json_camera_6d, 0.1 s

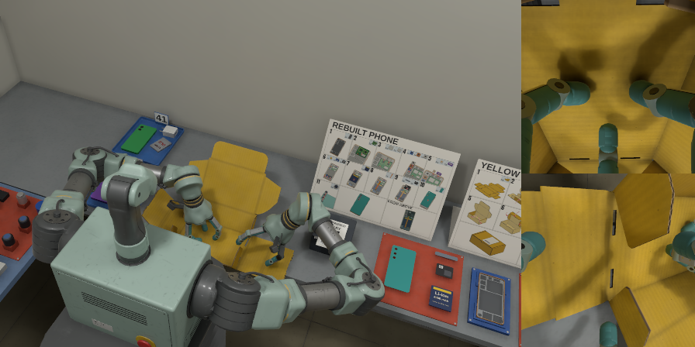R -10 215 1613, -60 52 61, -54 -82 17, 112, tips 0 -64 147, 56 33 146, -56 32 146. L -173 194 1679, 16 74 65, -17 -63 76, 40, tips 0 28 145, 22 -13 145, -26 -15 147. Base. Camera 2151, 6 -71 -71
{"right": {"position": [-0.010, 0.215, 1.613], "rotation": [-0.589, 0.233, -0.774, -0.543, -0.823, 0.165], "gripper": 0.112, "thumb": [0.000, -0.064, 0.147], "index": [0.056, 0.033, 0.146], "middle": [-0.056, 0.032, 0.146]}, "left": {"position": [-0.173, 0.194, 1.679], "rotation": [-0.973, 0.228, -0.023, -0.166, -0.632, 0.757], "gripper": 0.040, "thumb": [0.000, 0.028, 0.145], "index": [0.022, -0.013, 0.145], "middle": [-0.026, -0.015, 0.147]}, "base": [0.000, 0.000, 0.000]}

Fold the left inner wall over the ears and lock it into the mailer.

{"right": {"position": [-0.016, 0.212, 1.613], "rotation": [-0.606, 0.070, -0.793, -0.375, -0.903, 0.208], "gripper": 0.112, "thumb": [0.000, -0.063, 0.147], "index": [0.056, 0.033, 0.146], "middle": [-0.056, 0.033, 0.146]}, "left": {"position": [-0.174, 0.202, 1.683], "rotation": [-0.973, 0.228, -0.025, -0.165, -0.618, 0.769], "gripper": 0.045, "thumb": [0.000, 0.030, 0.147], "index": [0.026, -0.015, 0.147], "middle": [-0.027, -0.015, 0.147]}, "base": [0.000, 0.000, 0.000]}
